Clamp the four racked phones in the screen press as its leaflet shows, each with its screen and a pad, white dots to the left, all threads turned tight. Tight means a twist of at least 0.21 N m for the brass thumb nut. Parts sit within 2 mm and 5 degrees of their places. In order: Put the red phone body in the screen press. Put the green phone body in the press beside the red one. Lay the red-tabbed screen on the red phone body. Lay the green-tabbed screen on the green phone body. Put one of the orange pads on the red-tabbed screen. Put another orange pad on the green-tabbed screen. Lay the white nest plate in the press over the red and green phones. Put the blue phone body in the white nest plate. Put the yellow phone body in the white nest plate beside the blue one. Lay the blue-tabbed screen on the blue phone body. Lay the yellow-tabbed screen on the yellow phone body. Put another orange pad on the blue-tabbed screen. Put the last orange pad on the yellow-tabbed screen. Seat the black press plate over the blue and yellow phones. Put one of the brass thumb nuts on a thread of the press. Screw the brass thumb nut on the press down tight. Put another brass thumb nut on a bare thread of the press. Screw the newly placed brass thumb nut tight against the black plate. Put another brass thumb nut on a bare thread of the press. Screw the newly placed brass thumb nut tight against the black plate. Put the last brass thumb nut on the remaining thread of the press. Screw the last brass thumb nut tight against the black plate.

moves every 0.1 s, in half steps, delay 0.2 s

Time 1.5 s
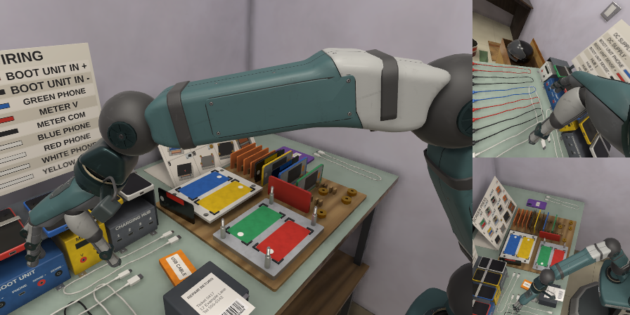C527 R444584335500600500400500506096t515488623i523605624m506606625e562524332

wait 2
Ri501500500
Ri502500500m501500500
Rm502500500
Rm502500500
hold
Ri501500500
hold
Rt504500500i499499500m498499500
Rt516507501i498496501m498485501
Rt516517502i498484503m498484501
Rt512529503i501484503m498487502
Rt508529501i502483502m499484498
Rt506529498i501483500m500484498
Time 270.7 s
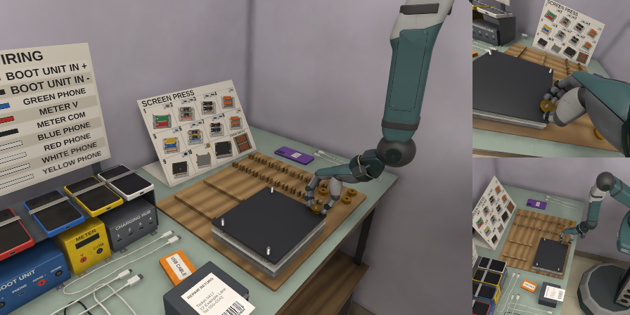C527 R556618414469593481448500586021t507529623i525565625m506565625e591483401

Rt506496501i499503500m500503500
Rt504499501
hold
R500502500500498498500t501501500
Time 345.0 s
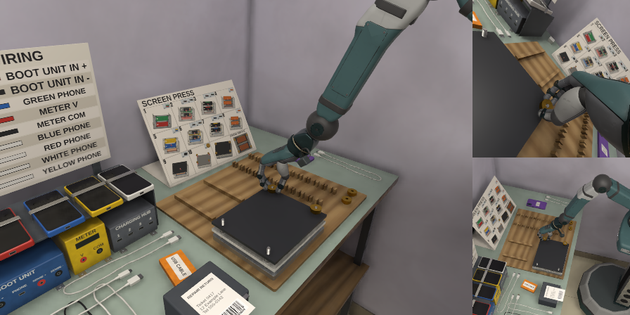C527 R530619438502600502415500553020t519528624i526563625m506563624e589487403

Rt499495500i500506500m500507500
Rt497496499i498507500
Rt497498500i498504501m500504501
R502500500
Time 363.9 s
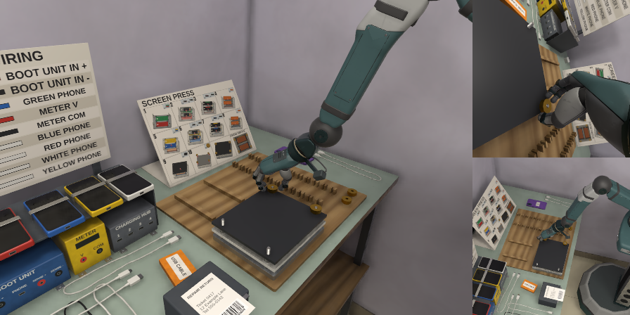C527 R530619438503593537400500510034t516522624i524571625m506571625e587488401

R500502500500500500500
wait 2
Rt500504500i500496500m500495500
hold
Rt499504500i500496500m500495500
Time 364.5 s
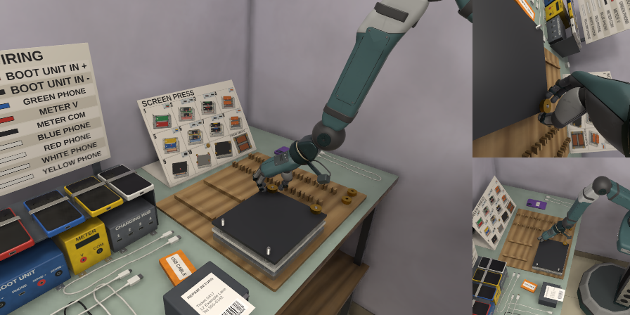C527 R530619437501591542400500504034t516522624i524571625m506571625e587488400

R502500500t499499500i500496500m500495500
Ri500496500m500495500
Ri500496500m500495500
Rt500499500i500495500m500500499
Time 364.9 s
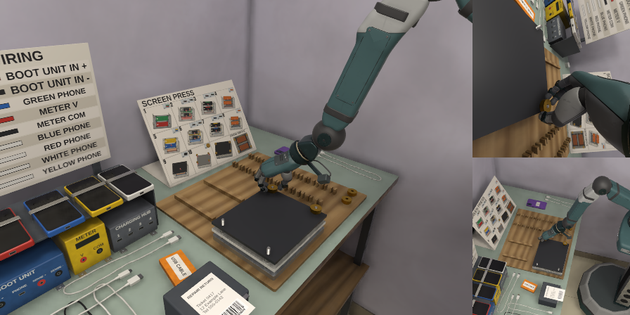C527 R530619437501591542400500504026t515525624i524566625m506565626e587488400

Rt501506499i500498499m500497498
Rt502518495i499493497m500491496
Rt503528490i498487495m500486494
Rt503528490i498486495m499485494
R500500500t503528490i498486495
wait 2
R500500502494506500500t504528490
R500500506482518501500
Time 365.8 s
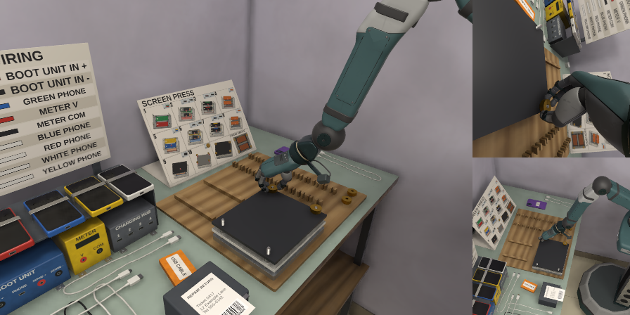C527 R530619437501591542400500504020t514527624i524563624m505561625e587488400

R501498508474530504500
R501498510468538506500
R503498512468540508500
R503498512471542510500
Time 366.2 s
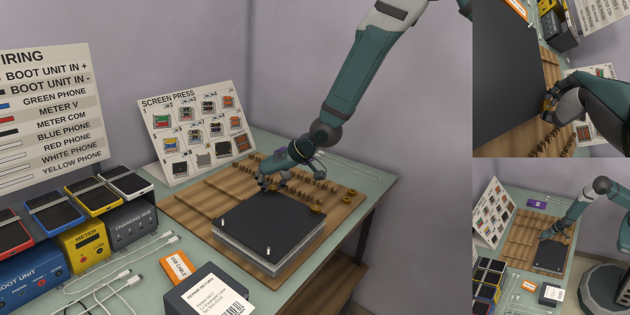C527 R530619438505595532401500515020t513527624i524563624m505562625e588488401

R505498512473540510500t509528490i497488496m500485493
R507498512477536512500
R507498510485526509500t513528490
R505500508492514505500
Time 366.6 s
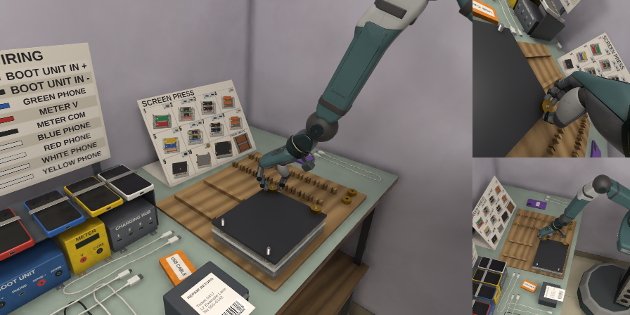C527 R530619438504599509410500543019t509528623i524562624m506562625e589487402

hold
R504500506t515529490i497487496
hold
Rt518528489
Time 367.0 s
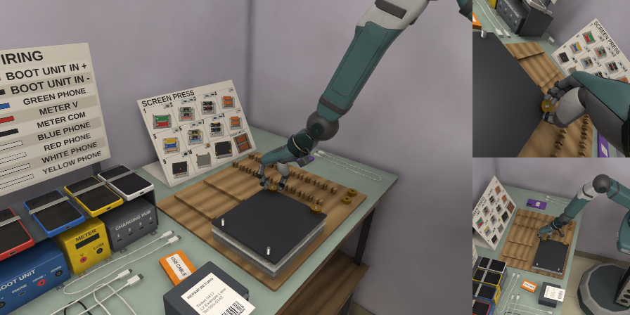C527 R530619438501600502415500553020t508528623i524563625m506562625e589488403

Rt518529489i497487495
hold
Rt511528489
hold
Rt509528489i497487495m499486494
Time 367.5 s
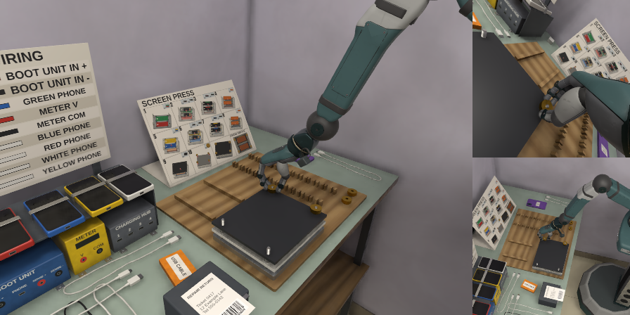C527 R530619438501600502415500553020t518527624i525562625m506562625e589487403

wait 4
Rt507514496i498493498m500493497
Rt500499500i500499500m500499500
Rt500498500i500502500m500502500
Rt500496500i500504500m500504500
R504500506t499492500i500510500m500511500
Rt497492500i500511500m501510500
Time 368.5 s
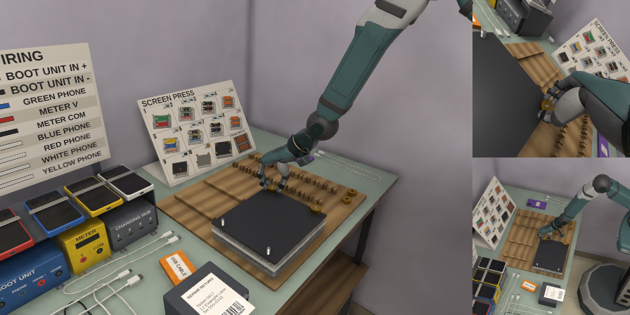C527 R530619438501600502415500553024t519525624i525565625m505563625e589487403

Rt497496500i499507500
Rt498500500
R500498500i499499500
R502496500
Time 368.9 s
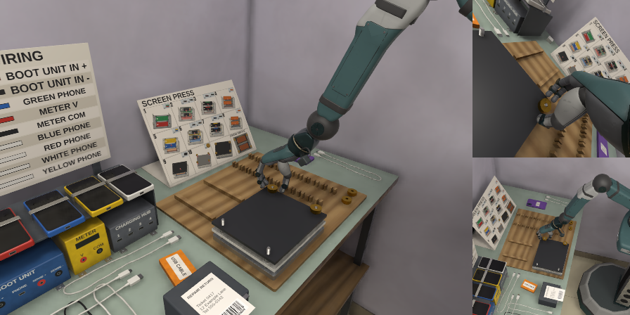C527 R530619439501600502415500553041t516518624i525575625m506573625e589487403

R512482501t499501500
R526458502502500498500
R559460506506498498500
R601494509510498495500
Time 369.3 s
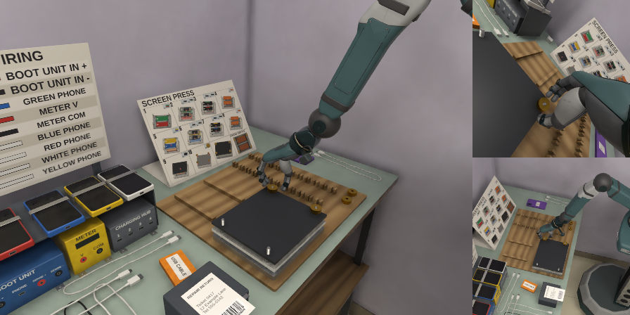C527 R532616439501600502416500554040t515519624i524574625m506574625e590486403

R631526513512500493500
R641536516513502491500
R643536516513504491500
R641536516513506489500
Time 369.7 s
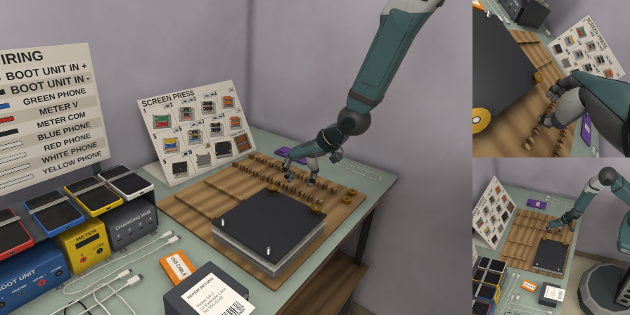C527 R553616441505599510415499553039t515519624i524574625m506574625e597480405

R629532515511506489500
R609528513509506491500
R575520511506506494500
R537510508
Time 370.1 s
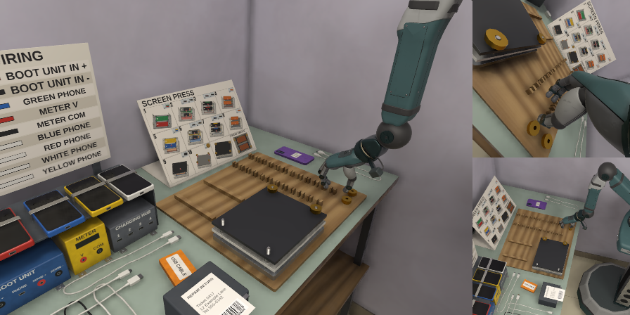C527 R580622444512598518417499556039t515519624i524574625m506574625e604482414

R512502503
hold
hold
R502504504494514506500
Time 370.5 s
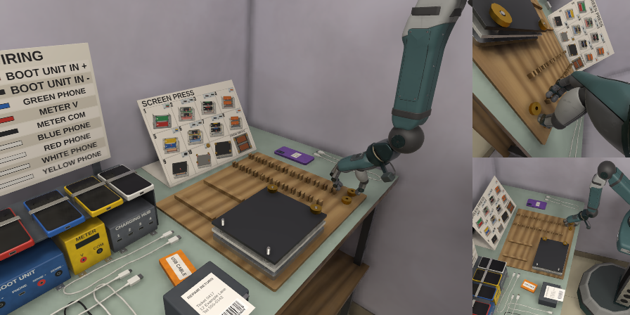C527 R587624445514597520419500558039t515519624i524574625m506574625e607484419

R504508506489526515500
R504510504485534519500
R504510504483534519500
R504512502483534519500
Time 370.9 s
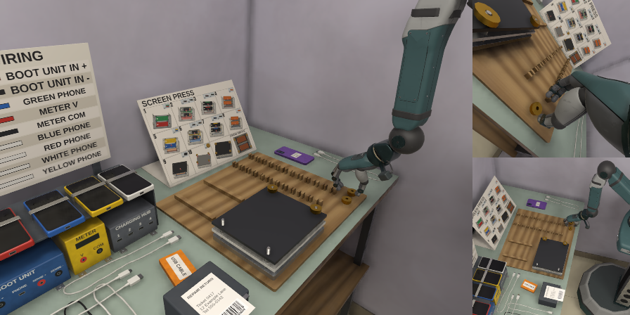C527 R588625445510599513426498568039t515519624i524574625m506574625e608485420

R506512502485534519500
R506512504485536519500
R506514504485534519500
R504524502491522513500
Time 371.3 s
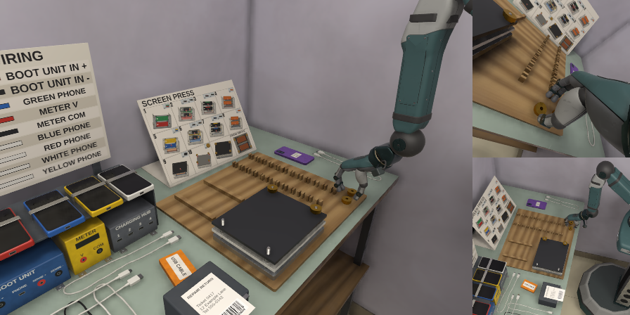C527 R588628445497600501446498584039t515519624i524574625m506574625e608487422

R502530502496510506500
R500522500
R500508500
hold
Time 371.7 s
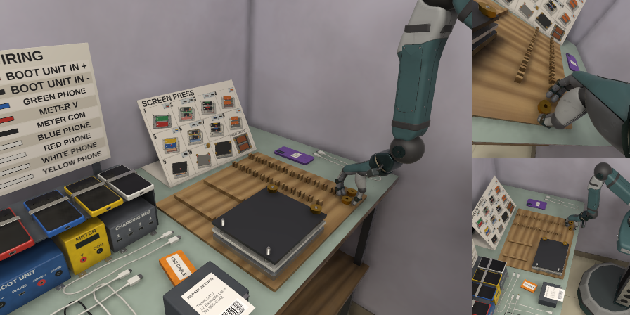C527 R588633445489599495458500591039t515519624i524574625m506574625e608492425

hold
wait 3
R498500498
hold
hold
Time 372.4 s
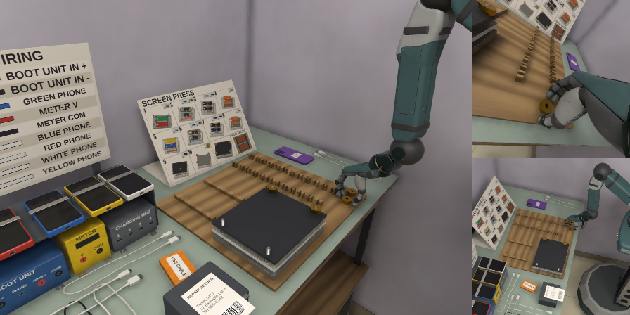C527 R588633445489599496458500591039t515519624i524574625m506574625e607493426

hold
Rt500504500i500496500m500496500
hold
Rt500504500i500496500m500496500
Rt500503500i500496500m500496500
Rt500503500i500496500m500496500
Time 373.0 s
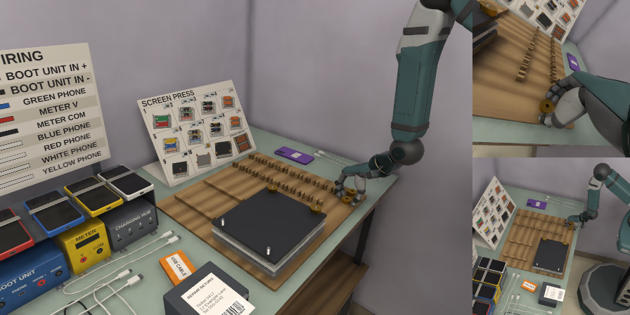C527 R588633445489599496458500591034t515522624i524571625m506571625e607493426

Rt500503500i500496500m500496500
Rt500499500i500496500m500496500
Rt500498500i500496500m500496500
Ri500501500m500496500
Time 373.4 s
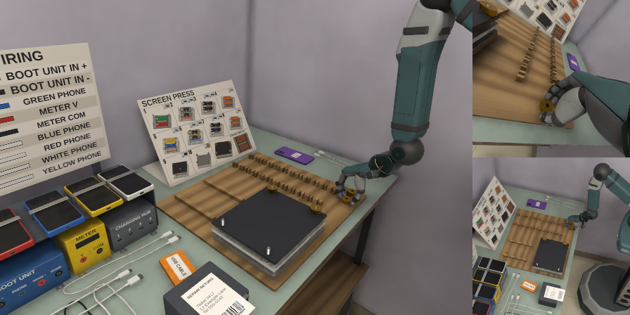C527 R588633445489599496458500591026t515525624i524566625m506566625e607493426

Ri500501500m500496500
Rt500503500i499498500m501500500
Rt500508499i499495499m500499499
Rt500507499
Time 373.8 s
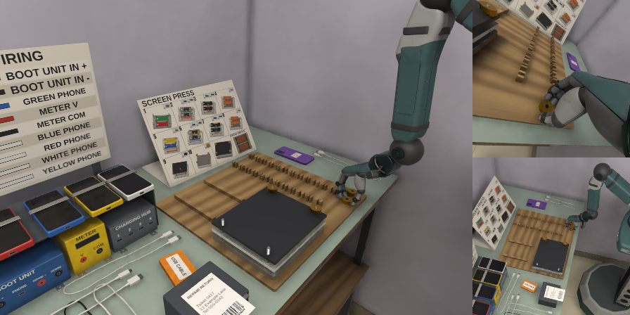C527 R588633445489599496458499591026t515523624i524565625m506562625e607493426

Rm500498499
R500484500t501507499m500497499
R500460500t501508498i500496499m500496498
R493434492500498500500
